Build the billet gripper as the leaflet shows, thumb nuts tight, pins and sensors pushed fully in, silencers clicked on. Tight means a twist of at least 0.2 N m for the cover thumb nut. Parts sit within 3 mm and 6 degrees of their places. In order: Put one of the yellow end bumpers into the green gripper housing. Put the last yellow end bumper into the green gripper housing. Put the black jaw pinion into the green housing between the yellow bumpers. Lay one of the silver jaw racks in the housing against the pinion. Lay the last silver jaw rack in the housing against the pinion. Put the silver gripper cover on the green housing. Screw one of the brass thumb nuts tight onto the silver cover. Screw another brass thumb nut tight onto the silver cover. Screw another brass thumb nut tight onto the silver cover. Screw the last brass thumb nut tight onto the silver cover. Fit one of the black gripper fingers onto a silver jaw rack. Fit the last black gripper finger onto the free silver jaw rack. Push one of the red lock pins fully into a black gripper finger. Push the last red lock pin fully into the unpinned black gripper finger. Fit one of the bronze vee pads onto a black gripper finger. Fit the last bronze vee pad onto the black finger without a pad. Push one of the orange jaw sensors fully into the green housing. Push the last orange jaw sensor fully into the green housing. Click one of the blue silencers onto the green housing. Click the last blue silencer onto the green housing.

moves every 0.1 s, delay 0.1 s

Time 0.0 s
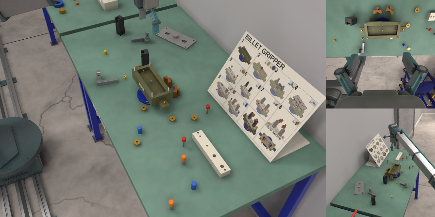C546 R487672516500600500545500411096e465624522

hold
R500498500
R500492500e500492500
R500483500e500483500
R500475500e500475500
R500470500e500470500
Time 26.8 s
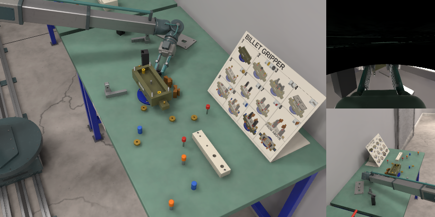C546 R498750548469537412594500466021e492723595

R510506508
R504506503
R501504500500499500500
hold
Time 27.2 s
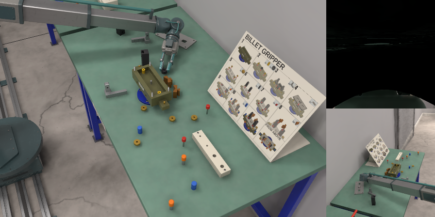C546 R503751552477537410597500475021e492725600

hold
R500500500
hold
R500500500500500500516
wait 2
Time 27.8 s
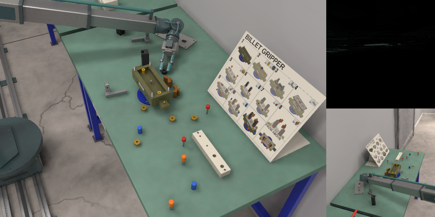C546 R503752552477537410597500475021e492725600

hold
hold
hold
hold
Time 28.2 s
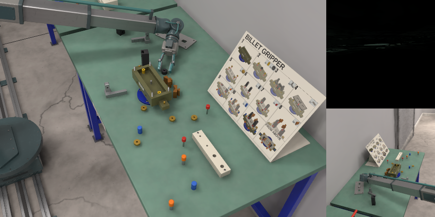C546 R503752552477537410597500476037e492725600

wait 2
R500498500
R500494500502500500500
R500491499508500499500
R499490498516500498500
R499492496525499495500
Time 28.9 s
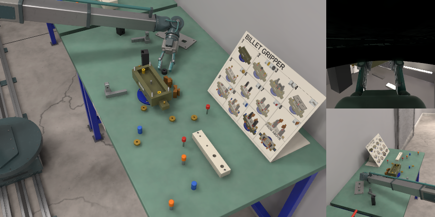C546 R503750552477540411597500476037e492722599

R499494496532499493500
R499497496537500491500
R499496497540502489500
R499496498541503488500
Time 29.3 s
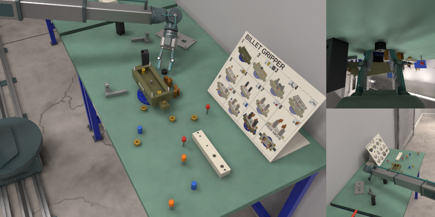C546 R503748550483575436597501476037e488705588

R499495498540505488500
R500495498538505489500
R500495498534506490500
R500495498526505492500
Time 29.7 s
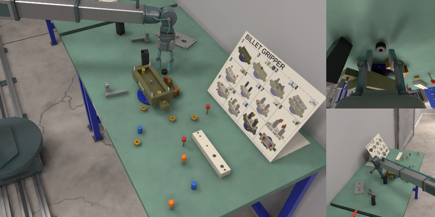C546 R502746550494598479596499471037e482690565

R500497498518504495500
R500499499
R500500499504500499500
R500500500
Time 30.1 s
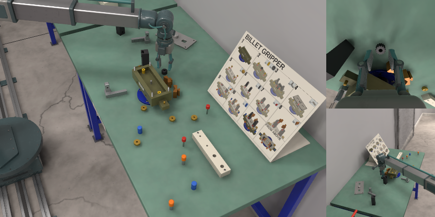C546 R502745549500600499594500467037e478687552

hold
hold
R500507500
R500514500
R500519500
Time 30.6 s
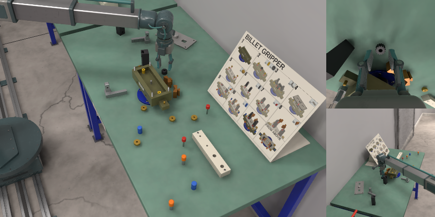C546 R502746549500600500594500467037e477687552

R500518500
R500512500
hold
hold
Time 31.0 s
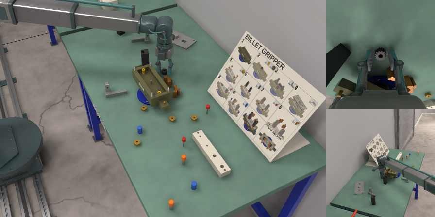C546 R502752549500600500594500467037e478693552

R500500500500500500477
hold
hold
hold
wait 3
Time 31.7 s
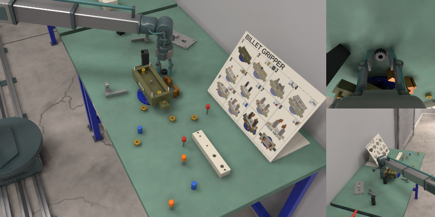C546 R502752549500600500594500467033e478693552

hold
hold
hold
R500495500500500500490
R500489500
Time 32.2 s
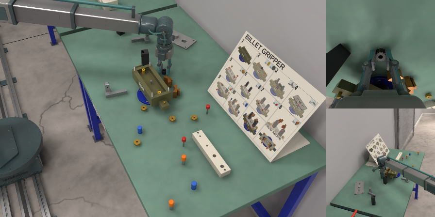C546 R502752549500600500594500467021e478693552

R500478500
R500468500
R500457500
R499452498500501500500
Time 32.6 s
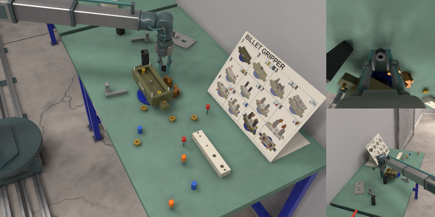C546 R502745549500600500594500467021e477687552

R496453491500503500500
R492459481500506500500
R487469468500510500500
R483479456500514500500
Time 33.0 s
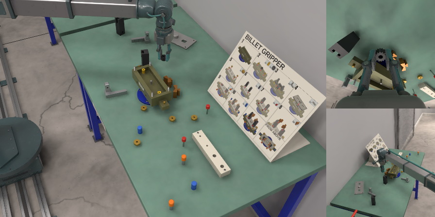C546 R502731547500600500594500465021e476672549

R479487446500517500500
R477493442500519500500
R479500445500518500500
R482506453500515501500
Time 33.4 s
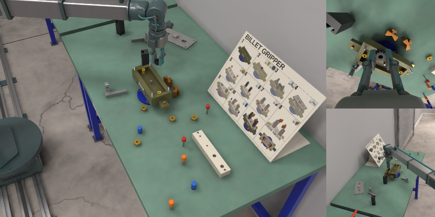C546 R494723529501600500584500446021e469667533

R487513466500510501500
R492517479500507500500
R496517489
R498513496
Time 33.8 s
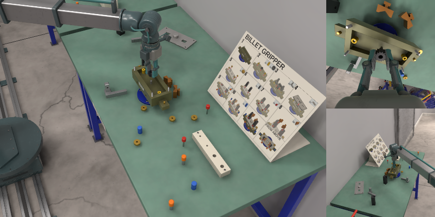C546 R488727515500600500575500434021e464670521

R500507499
hold
hold
R500500501
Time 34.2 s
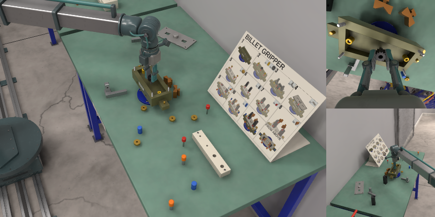C546 R488730514500600500574500433021e464673520

hold
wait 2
R500501500
R500503500
R500505500
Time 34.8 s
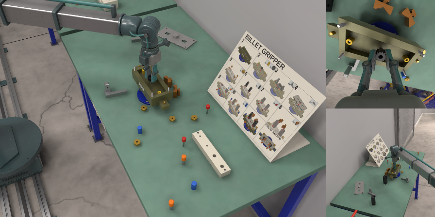C546 R488730514500600500574500433021e464673520

R500505500
R499506500
R499506500
R500507500
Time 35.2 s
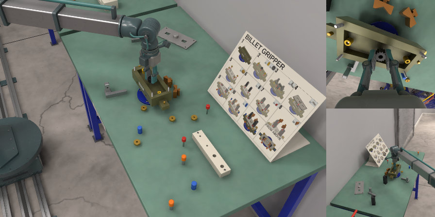C546 R488732514500600500574500433021e464675520

R500506500
R500506500
R500505500
R500506500
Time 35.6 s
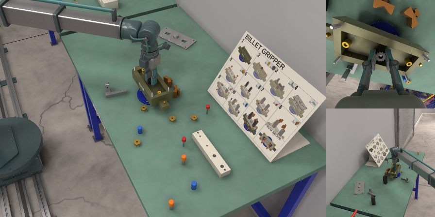C546 R488735514500600500574500433021e464677520

R500506500
R500505500
hold
hold
R500502500500500500510
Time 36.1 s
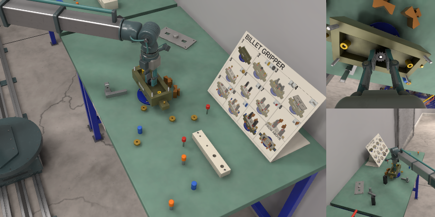C546 R488736514500600500574500433021e464679520

R500501500
R500500500
hold
hold
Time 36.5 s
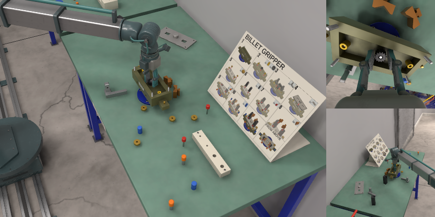C546 R488736514500600500574500433031e463679520

hold
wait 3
R500494500
R500487501
R500474502
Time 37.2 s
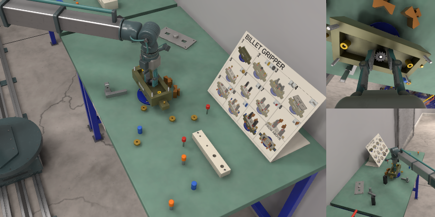C546 R488736514501600500574500433031e463678520

R499466505500501501500
R499465515500503501500
R498471529500506500500
R496483547500509500500
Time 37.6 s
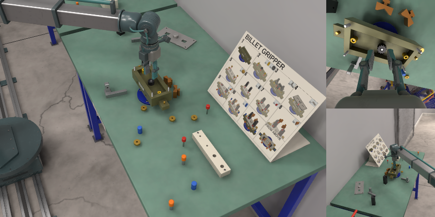C546 R488725516500600500574500432031e464669522

R495495560500512500500
R494504570500513500500
R494508574500514500500
R494509576500514500500
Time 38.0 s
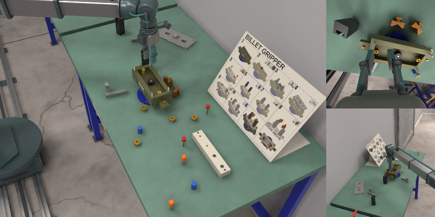C546 R487721532500600500565500424031e462666540

R494509576500514500500
R494509576500514500500
R494510576501514500500
R494510576501514500500
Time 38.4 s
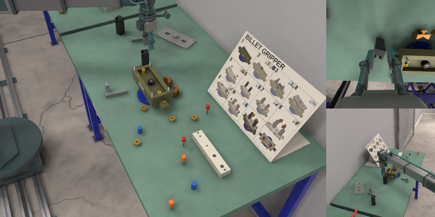C546 R485724560500600499551499414031e460668565

R493510576501514500500
R493510574500513500500
R494511571500513500500
R495513559501511500500
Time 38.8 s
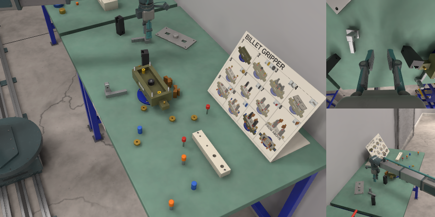C546 R483728588500600500535500406031e458672589

R497515545501508500500
R498515527501505500500
R499513514
R499508505
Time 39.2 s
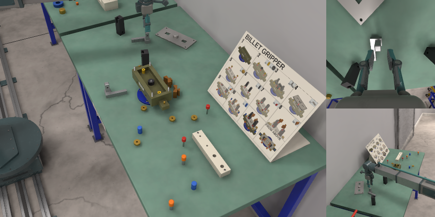C546 R482733609500600500522500402031e457676604

hold
hold
hold
R500505500
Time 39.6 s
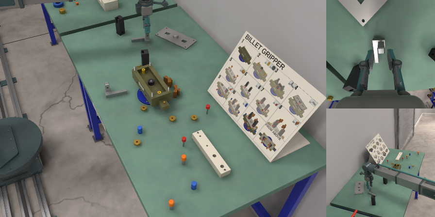C546 R481735610500600500521500402031e457678605

R500510500
R500518500
R501522499
R500522499500499500500
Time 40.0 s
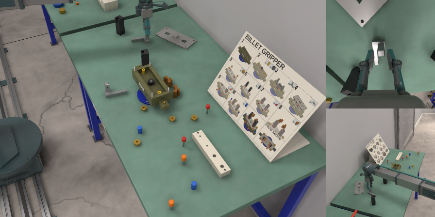C546 R481739610500600500522500402031e457681605

R500517499
R500509500
R500504500
hold
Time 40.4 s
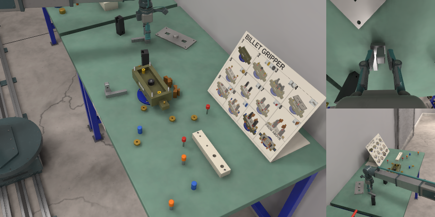C546 R481745610500600500522500403031e457686605

R500500500500500500478
R500500500
hold
hold
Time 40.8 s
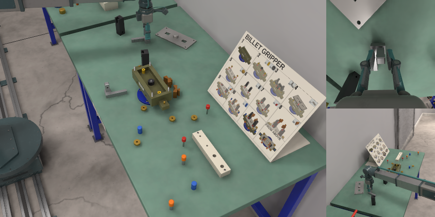C546 R481745610500600500522500403023e457687605

hold
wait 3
R500495500
R500488500
R500475500
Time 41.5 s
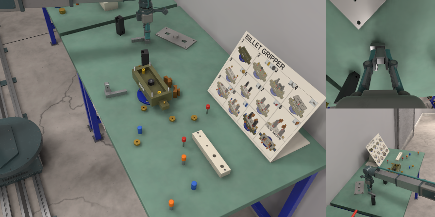C546 R481745610500600500522500403018e457686605

R499463500
R500452499
R500448496500498500500
R500451487500492500500
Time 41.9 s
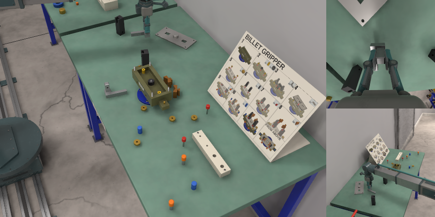C546 R481736610500600500522500403018e457676605

R500460475500485501500
R500472459500475501500
R501482445500466500500
R501490435500460500500
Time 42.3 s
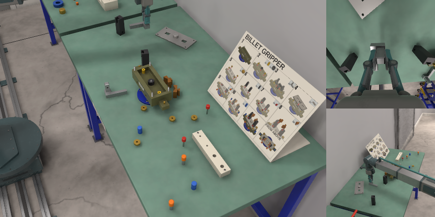C546 R481720604500600500534500406018e457663598

R501494430500457500500
R502495428500456500500
R502495427500455500500
R501495427500455500500
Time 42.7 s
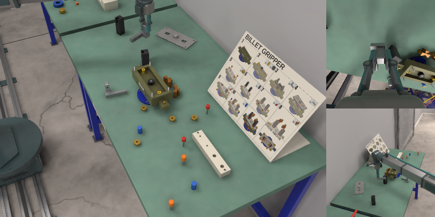C546 R482716577500600500579500439018e457661576

R501495427500455500500
R501495428499455500500
R501495429499455500500
R501500435499459500500
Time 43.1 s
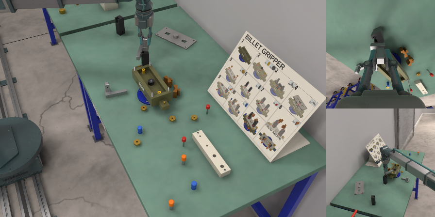C546 R482715551500600501600500491018e457660553

R501505444500464500500
R500513459500474500500
R500516473499483500500
R500516487499491500500
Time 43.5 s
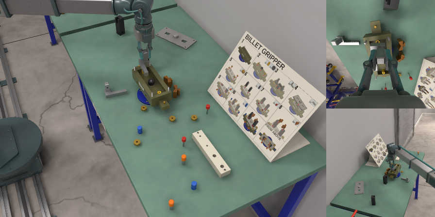C546 R482717530500600501593500536018e457661534

R500513495
R500507499
hold
R500499500
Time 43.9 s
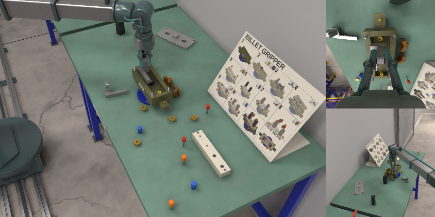C546 R482722526500600500590500544018e458666531

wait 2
R499500500
R499501500
R500503499
R500504499
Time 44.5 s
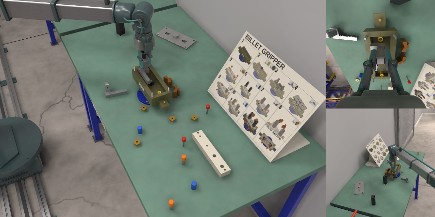C546 R482723526500600500590500544018e458667531

R500504500
R500504500
R500504501
R500505500
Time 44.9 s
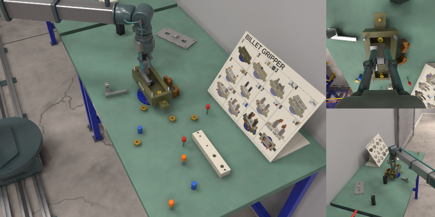C546 R482725526500600500590500544018e458668531

R500505500
R499504500
R499504500
R499504500
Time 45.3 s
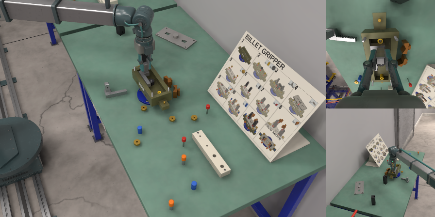C546 R482727526500600500590500544018e458670531

R500504500
R500504500
R500503500
hold
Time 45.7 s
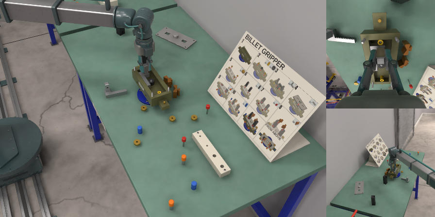C546 R482729526500600500590500544018e458672531

hold
R500501500500500500510
R500500500500500500507
hold
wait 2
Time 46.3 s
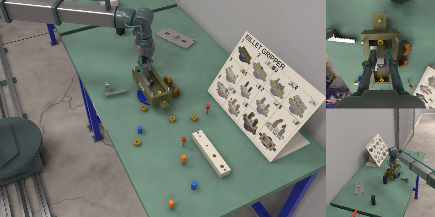C546 R482729526500600500590500544024e458672531

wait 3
R500494500
R500488500
R499477500500501500500
R498470500500502500500
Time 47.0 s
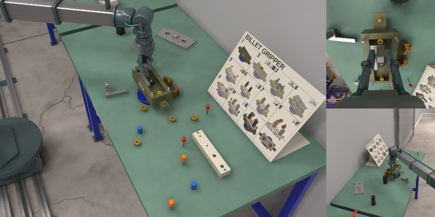C546 R482727526500600500590500544025e458671531

R493468498500509500500
R486473496500517500500
R475488494500529500500
R467502492500538500503
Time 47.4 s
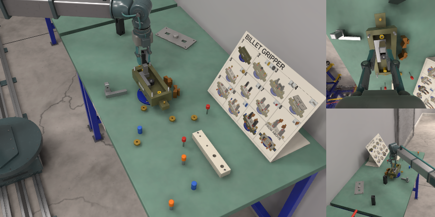C546 R480716526500600500594500534025e455661531

R461514490500546500500
R458520488500551500504
R456523488500553500500
R455524488500554501500
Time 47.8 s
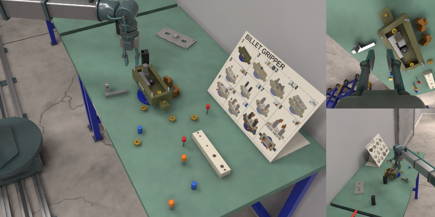C546 R467719522500600500598500481029e442664528

R455524488500553501500
R457523488500552500500
R463522489500546500500
R470520492500537500503
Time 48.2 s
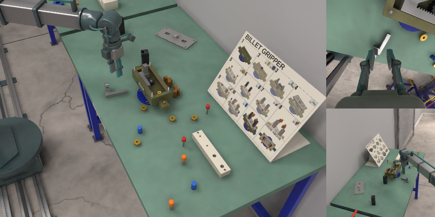C546 R452727519500600500571500430029e426672525

R480516495500525500500
R488512497500515501500
R495507499
hold
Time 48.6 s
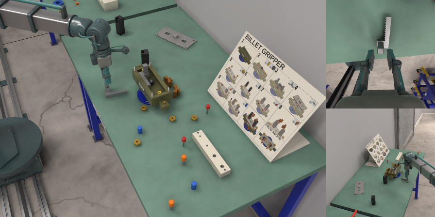C546 R442734516501600500535500406030e418677524

hold
hold
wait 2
R500504500
R500510500500501500500
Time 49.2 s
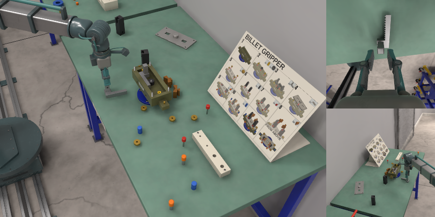C546 R441735516500600500532500405032e418678523

R500518500500502500500
R500523500
R500522500500502500500
R500516500
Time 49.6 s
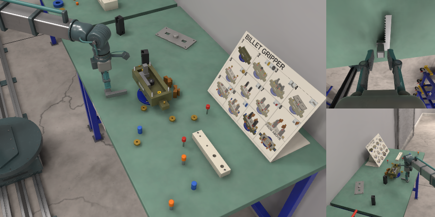C546 R441741516500600500531500405032e418682523

R500509500
R499504500
hold
R500500500500500500477
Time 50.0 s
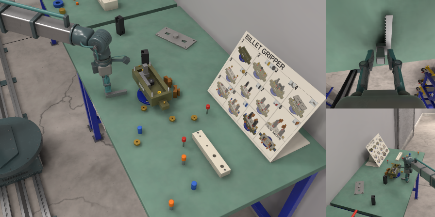C546 R441745516500600500530500404032e418686523

hold
hold
hold
hold
